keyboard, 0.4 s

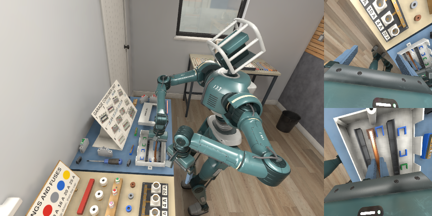R 14 818 718, -9 98 -15, -100 -9 2, 11. L 109 650 451, 0 100 -1, -64 1 77, 110. Base. Camera 847, 4 58 81, 100 -6 0

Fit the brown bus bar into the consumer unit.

R> d1 f1 x11
